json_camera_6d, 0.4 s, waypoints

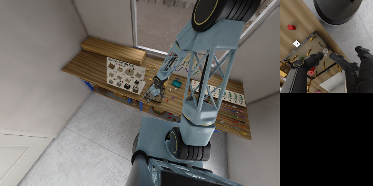R 144 32 942, -4 51 86, -90 35 -25, 18, tips 0 -21 176, 30 98 174, 0 20 178, -30 100 174. Base. Camera 1664, 0 -49 -87
{"arm": {"position": [0.144, 0.032, 0.942], "rotation": [0.428, 0.788, -0.443, -0.903, 0.351, -0.248], "gripper": 0.018, "thumb": [0.000, -0.021, 0.176], "index": [0.030, 0.098, 0.174], "middle": [0.000, 0.020, 0.178], "ring": [-0.030, 0.100, 0.174]}, "base": [0.000, 0.000, 0.000]}

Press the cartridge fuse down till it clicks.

{"arm": {"position": [0.143, 0.028, 0.936], "rotation": [0.430, 0.786, -0.445, -0.903, 0.373, -0.214], "gripper": 0.019, "thumb": [0.000, -0.022, 0.176], "index": [0.030, 0.121, 0.160], "middle": [0.000, 0.021, 0.178], "ring": [-0.030, 0.121, 0.160]}, "base": [0.000, 0.000, 0.000]}
